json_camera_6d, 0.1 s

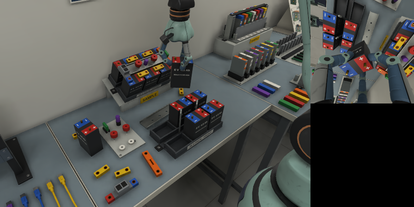R 75 -140 758, 2 78 63, -47 -55 69, 42, tips 0 -32 145, 19 12 142, -28 17 145. Base. Camera 584, -1 -79 -62
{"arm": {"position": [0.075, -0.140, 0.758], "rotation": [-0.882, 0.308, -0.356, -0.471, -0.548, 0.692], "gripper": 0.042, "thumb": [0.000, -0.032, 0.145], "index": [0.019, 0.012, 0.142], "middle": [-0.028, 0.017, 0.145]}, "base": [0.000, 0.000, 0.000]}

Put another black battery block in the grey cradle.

{"arm": {"position": [0.054, -0.130, 0.707], "rotation": [-0.742, 0.426, -0.517, -0.670, -0.454, 0.587], "gripper": 0.027, "thumb": [0.000, 0.004, 0.126], "index": [-0.012, -0.006, 0.119], "middle": [0.012, -0.013, 0.114]}, "base": [0.000, 0.000, 0.000]}
